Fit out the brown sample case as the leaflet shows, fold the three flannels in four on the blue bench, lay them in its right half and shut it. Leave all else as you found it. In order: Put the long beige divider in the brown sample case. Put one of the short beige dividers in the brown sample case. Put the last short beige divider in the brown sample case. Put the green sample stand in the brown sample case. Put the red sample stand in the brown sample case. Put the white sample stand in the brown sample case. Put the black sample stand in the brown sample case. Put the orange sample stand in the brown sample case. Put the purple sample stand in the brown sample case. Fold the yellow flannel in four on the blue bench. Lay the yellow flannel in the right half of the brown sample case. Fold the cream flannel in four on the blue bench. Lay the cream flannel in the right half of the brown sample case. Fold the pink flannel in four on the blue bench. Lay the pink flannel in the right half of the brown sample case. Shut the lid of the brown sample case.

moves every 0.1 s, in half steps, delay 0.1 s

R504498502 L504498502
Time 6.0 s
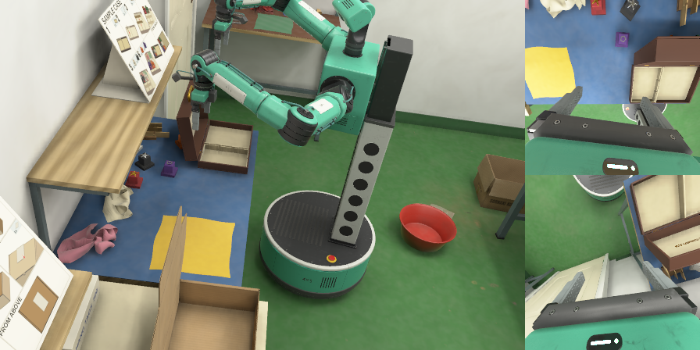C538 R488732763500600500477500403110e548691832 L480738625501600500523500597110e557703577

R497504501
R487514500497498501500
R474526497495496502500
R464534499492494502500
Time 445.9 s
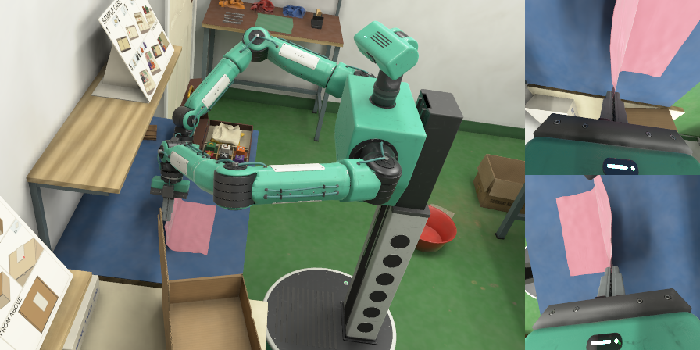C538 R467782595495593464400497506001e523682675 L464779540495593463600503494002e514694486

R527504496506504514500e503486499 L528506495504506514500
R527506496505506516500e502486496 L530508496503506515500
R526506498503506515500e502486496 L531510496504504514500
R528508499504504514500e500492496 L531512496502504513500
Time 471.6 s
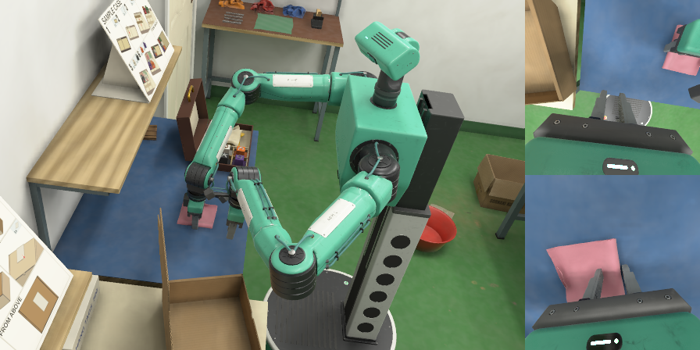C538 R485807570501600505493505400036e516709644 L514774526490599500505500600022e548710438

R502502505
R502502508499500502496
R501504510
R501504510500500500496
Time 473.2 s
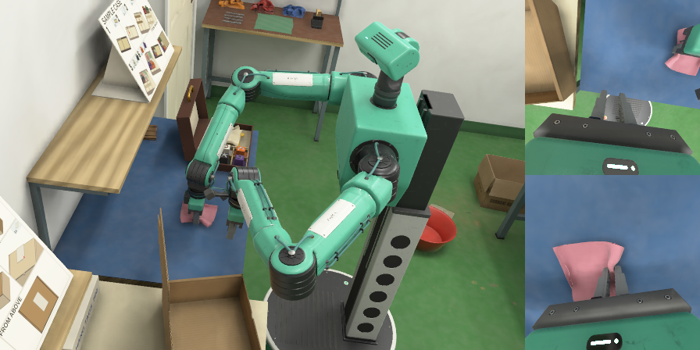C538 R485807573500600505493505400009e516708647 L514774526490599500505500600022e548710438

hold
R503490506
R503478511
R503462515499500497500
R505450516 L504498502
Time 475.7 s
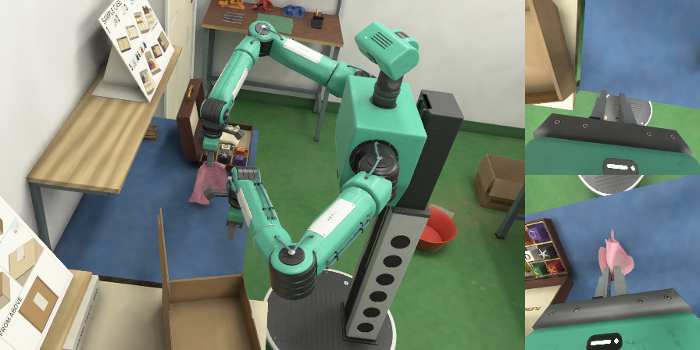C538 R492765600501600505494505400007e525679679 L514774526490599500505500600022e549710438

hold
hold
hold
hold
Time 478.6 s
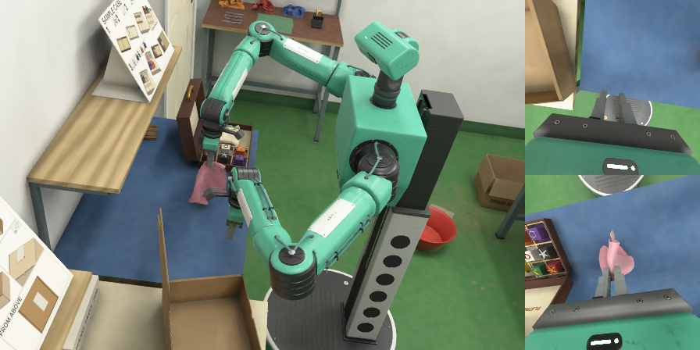C538 R492765600501600505494505400007e525679679 L514774526490599500505500600022e548710438

R497482496 L494492506501500510500
R495472493500498500500 L492490511501500514500
R494466490 L488488514502500517500
R491464486 L486486517500500521500
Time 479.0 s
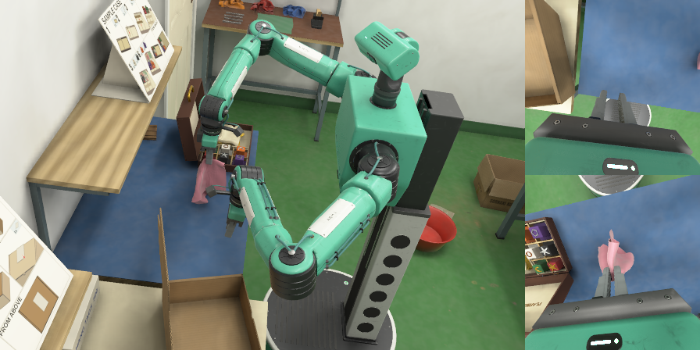C538 R491760599501600505495505400007e525678678 L512773527482598501505500600022e548710438

R490462485 L485486519500500521500
R488460484 L484486521502500522500
R488462484 L484484521501500523500
R487466482 L486484522501500523500
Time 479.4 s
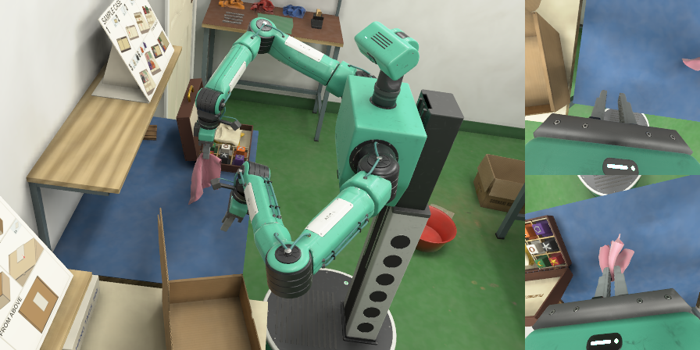C538 R488753595501600505495506400007e525675675 L508770531467594502505500600022e547711440

R487468482 L485486524502500522500
R487472482 L485486524502500522500
R485474481 L485486524501500523500
R485474478 L487486525501500523500
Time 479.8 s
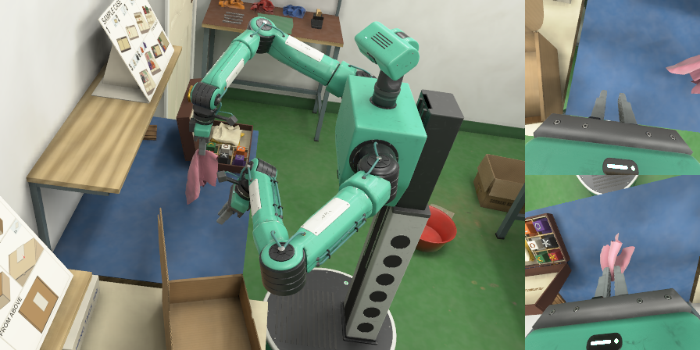C538 R485746591501600506495506400007e524673671 L504767536452588503505500600022e544712442

R484474480 L488484527502500522500e479502518
R483478477e495490468 L487484529502500522500
R483478477 L487484529501500523500
R482478474 L488486530499500522500
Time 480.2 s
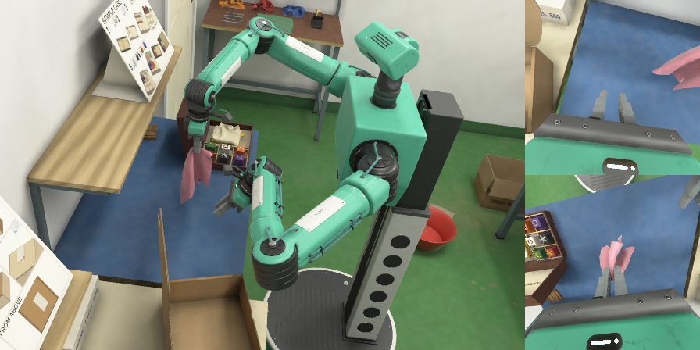C538 R481741586501600506495506400007e523671665 L501764541438579504505500600022e539713446

R480480473 L487486532502500522500
R480482473499500502500 L486486534502500522500
R480482473 L488486535502500522500
R478482473 L489484537499500522500
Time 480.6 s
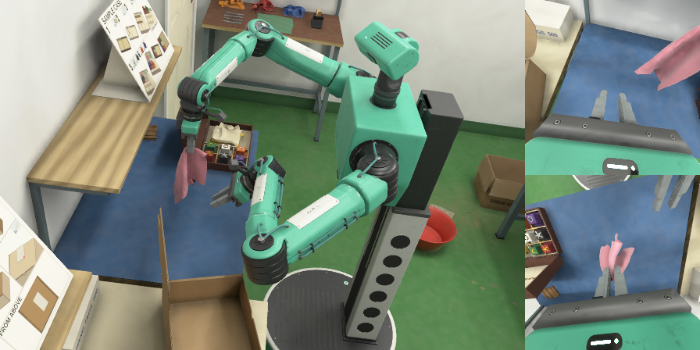C538 R476737579500600505495505400007e522670656 L497761548425566504505499600022e533718454

R478482470 L491484538501500523500
R476484469 L492486541501500523500e471512541
R477488467 L492486541502500522500
R478490470 L493486539500500521500
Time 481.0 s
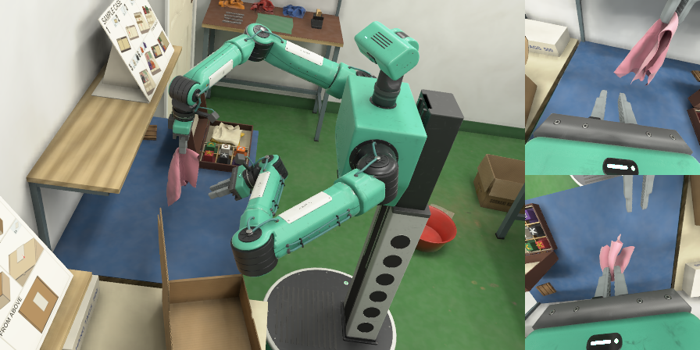C538 R471734572501600505495505400007e521671649 L495759556416554504505500600022e528720461

R480490473 L492488536501500519500
R485492478 L495490531500500516500
R491494484 L498492521501500512500
R495496493 L500494513
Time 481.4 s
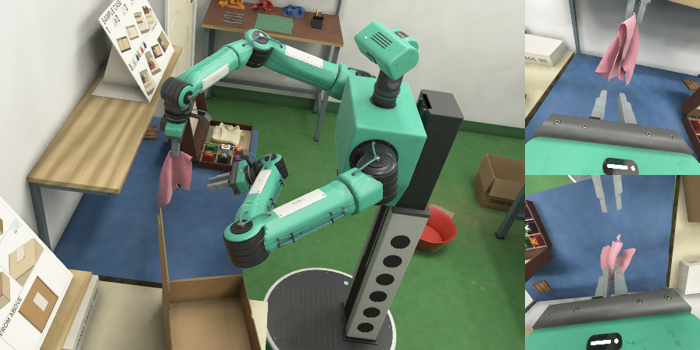C538 R466733566501600505495505400007e520672639 L493757563410543505505500600022e523724471

hold
hold
hold
hold
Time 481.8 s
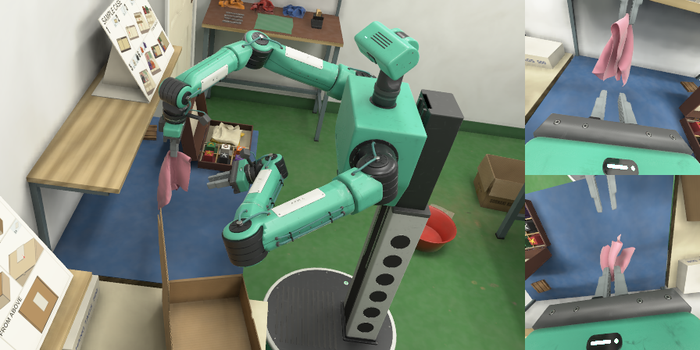C538 R466733566500600505495505400007e520672639 L493757563409542505505500600022e523724471

hold
R503498504
R503496506
hold
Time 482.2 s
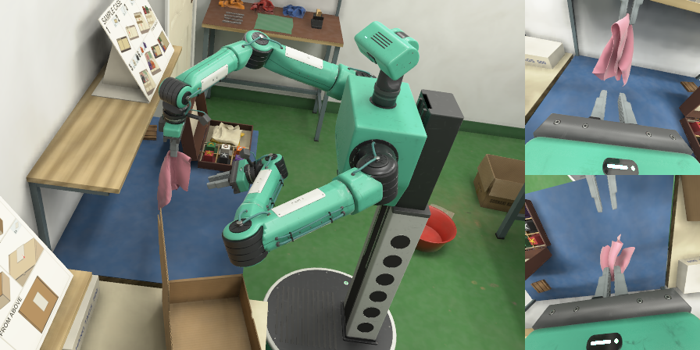C538 R466733566500600505495505400007e520672639 L493757563409542505505500600022e523724471

hold
hold
hold
hold
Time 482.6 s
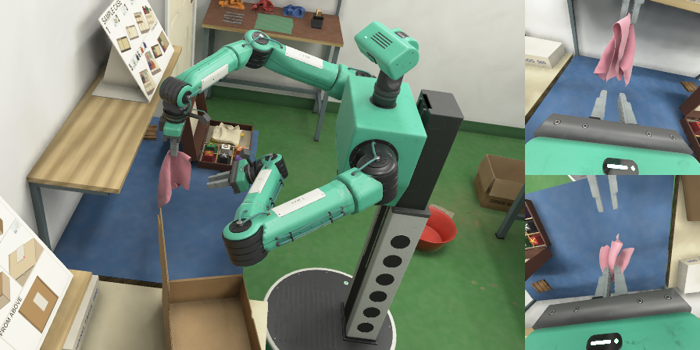C538 R466733566500600505495505400007e520672639 L493757563409542505505500600022e523724471

hold
hold
hold
hold
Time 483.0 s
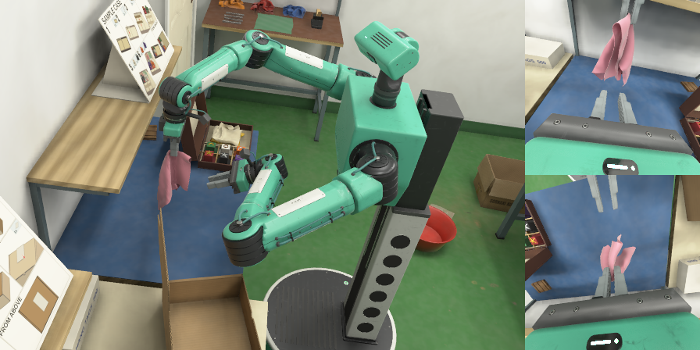C538 R466733566500600505495505400007e520672639 L493757563409542505505500600022e523724471

hold
hold
hold
hold
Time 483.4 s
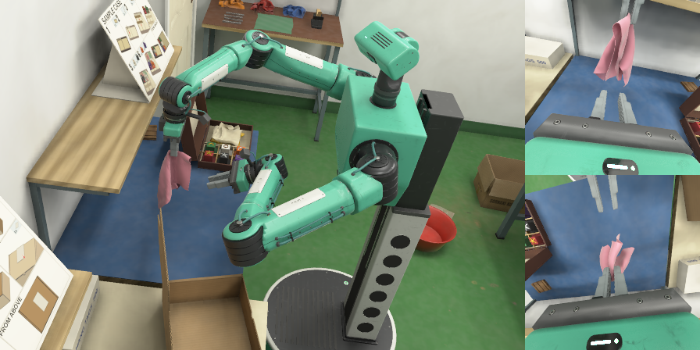C538 R466733566500600505495505400007e520672639 L493757563409542505505500600022e523724471

hold
hold
hold
hold
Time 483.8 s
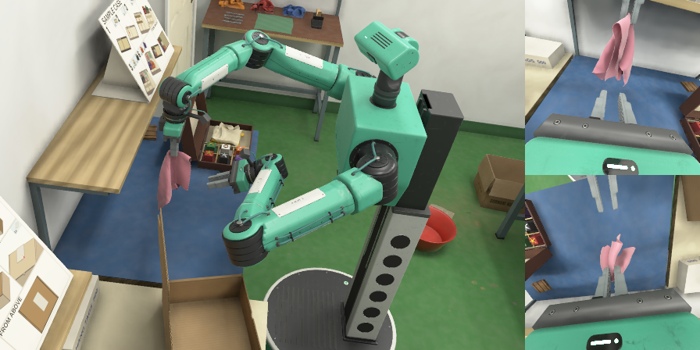C538 R466733566500600505495505400007e520672639 L493757563409542505505500600022e523724471

hold
hold
hold
hold
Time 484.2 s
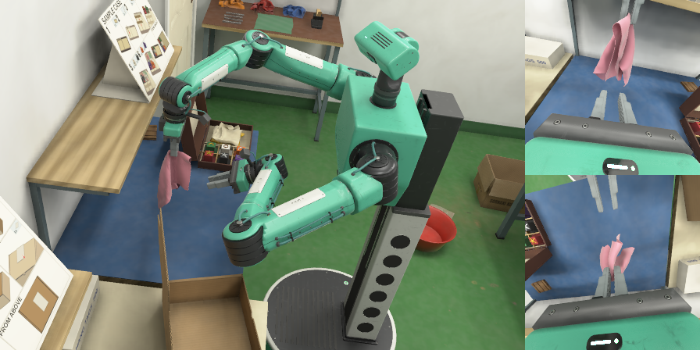C538 R466733566500600505495505400007e520672639 L493757563409542505505500600022e523724471

hold
hold
hold
hold
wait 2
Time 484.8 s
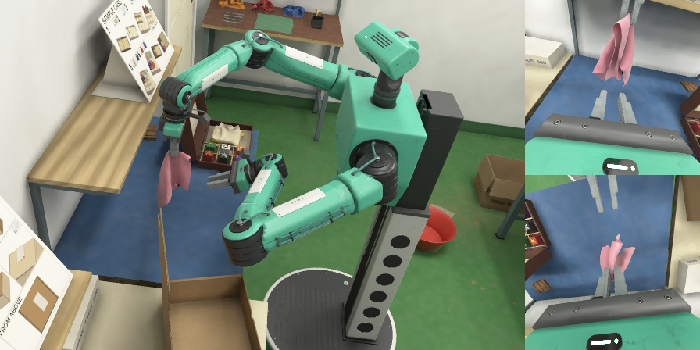C538 R466733566500600505495505400007e520672639 L493757563409542505505500600022e523724471

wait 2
L499500497500504500497
L494502490500508500500
L487502486499510502500e516482461
L482504483499512502500e520478459
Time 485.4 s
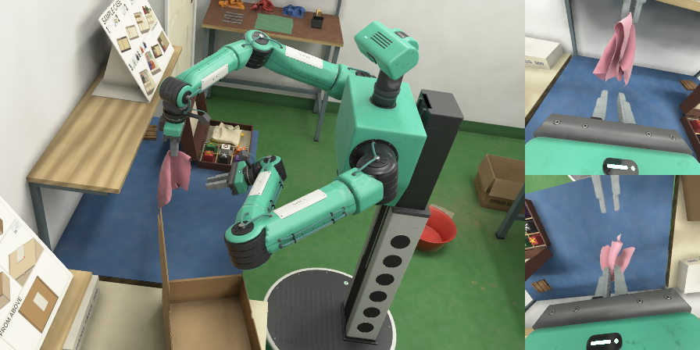C538 R466733566500600505495505400007e520672639 L491757562410542508509500600019e524723468

L476506485500514500500
L474508488500516500500
L473510495498518499500
L472510501498518499500
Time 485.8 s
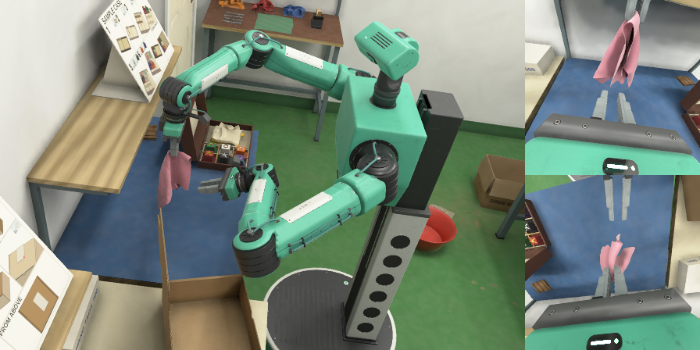C538 R466733566500600505495505400007e520672639 L485759558411542519521500598019e530719457

L469508506500514500500
L467508510500508500500
L467510512500506500500e494494506
L468510512500506500500e494492503
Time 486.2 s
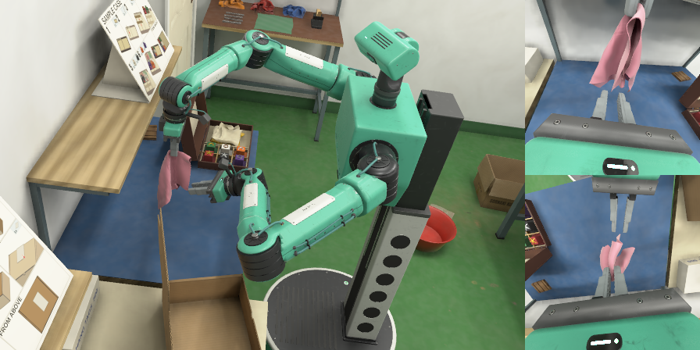C538 R466733566500600505495505400007e520672639 L478761560413542525528500596019e532718455

L474506511500506500500e495496504
L480504507e495498504
L489500503
hold
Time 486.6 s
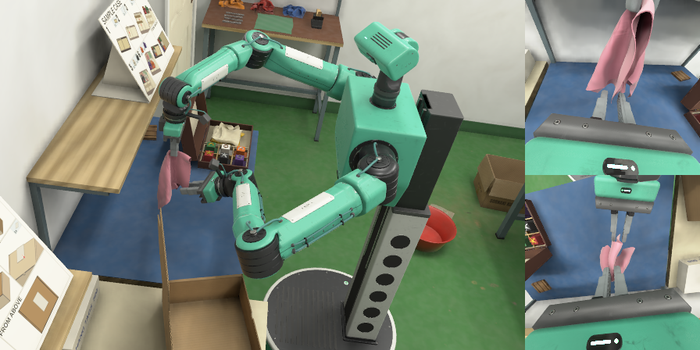C538 R466733566500600505495505400007e520672639 L473763561414542528531500595019e531717457

hold
hold
L504498502500500500495
hold
L501498503500500500496
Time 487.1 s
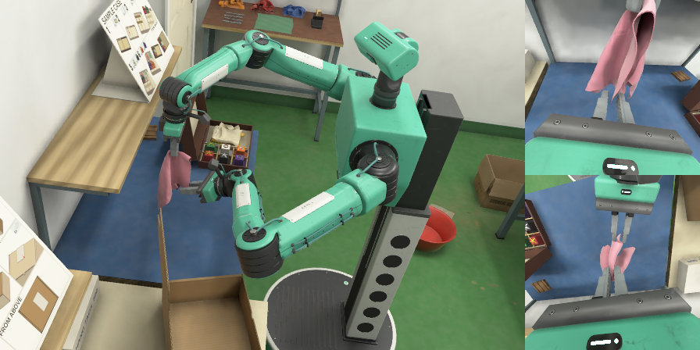C538 R466733566500600505495505400007e520672639 L473763561414542528531500595014e531717457

hold
L504498502500500500497
L504498502
L502498501499500502497
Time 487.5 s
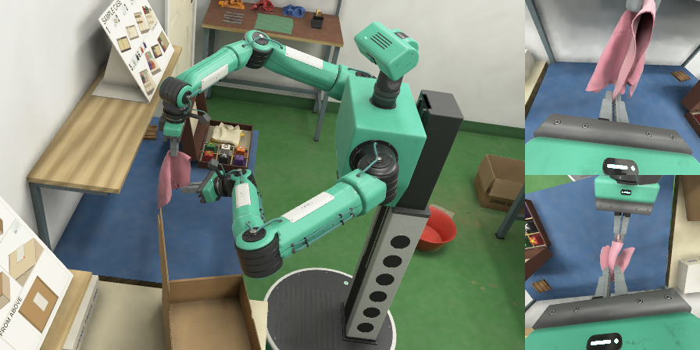C538 R466733566500600505495505400007e520672639 L473763561414543528531500595004e531717457

hold
L504498502500500500500
hold
hold
L502498501500500500504
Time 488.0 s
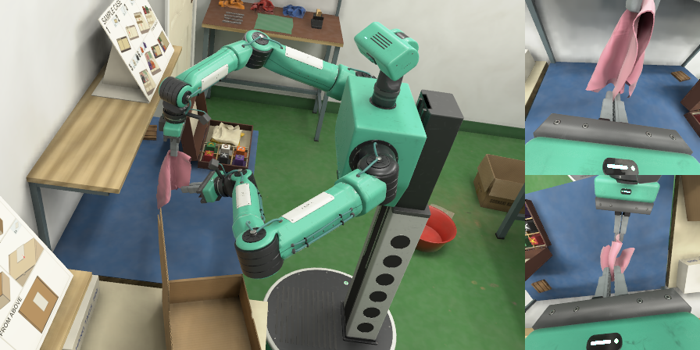C538 R466733566500600505495505400007e520672639 L473763561414542528531500595002e531717457

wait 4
R503500506498500499500 L502494501
R504502514 L502490501499500497500
R505506521496500500500 L502486501497498496500
R505506525493500501500 L504484500498498495500
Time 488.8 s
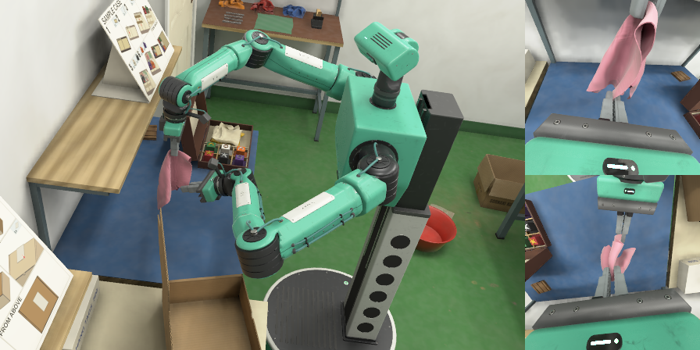C538 R466734568501600504495504400007e520673643 L473762561414544527531500595002e530715457

R504508530493500501500 L504482500498498495500
R506508531493500501500 L503480499497498494500
R506508531493500501500 L502478496497498494500
R505508532493502501500 L502480496498498492500
